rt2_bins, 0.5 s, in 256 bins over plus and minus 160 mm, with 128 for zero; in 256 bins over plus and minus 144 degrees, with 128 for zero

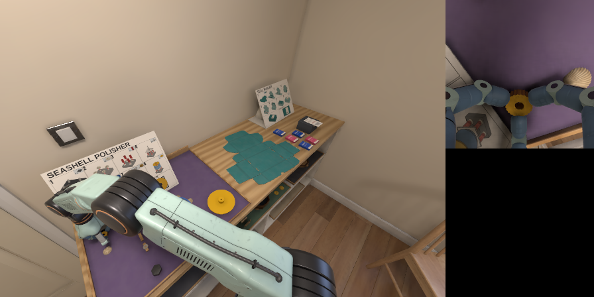R 572 326 864, 0 0 -100, -58 82 0, 23, tips 0 -21 132, 17 9 132, -17 9 132. Base. Camera 34 154 1571, 58 -50 -64, -65 -76 0

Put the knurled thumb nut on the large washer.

0 117 114 167 128 128 132 240 128 128 128 128 128 128 128 128 128 128 128 128
